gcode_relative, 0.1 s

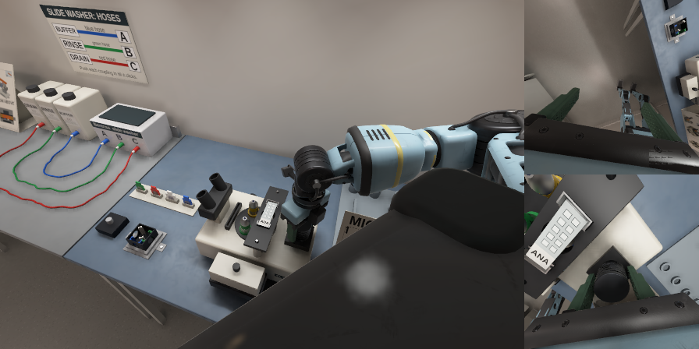R 341 -309 127, 0 0 -100, 14 -99 0, 55. L 348 326 406, 0 -1 -100, 0 -100 1, 110. Base. Head -32 44. Camera 102 -44 652, 61 -38 -69, -53 -85 0

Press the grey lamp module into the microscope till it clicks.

T1 G91 G1 X0.4 Y0.1 Z1.6 A0.0 B0.0 C0.0 S62.2
